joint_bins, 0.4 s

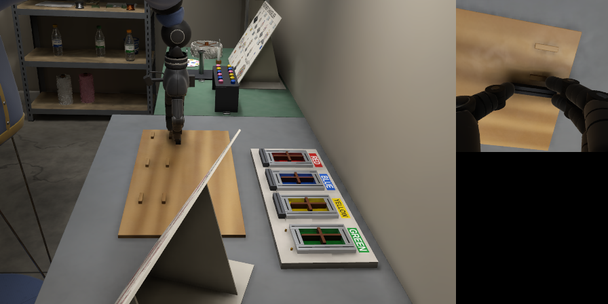R joints 115 2 -110 109 -63 17 91, 590 188 40, -1 2 -100, -28 96 2, 51, tips 0 -38 176, 15 29 176, -15 42 178. Torso joints 532. Base. Camera 855 -1009 561, -9 90 -43, 99 12 4

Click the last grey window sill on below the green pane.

130 129 130 128 127 130 128 60 128 128 128 128 128 128 128 128 128 128 128 128 128
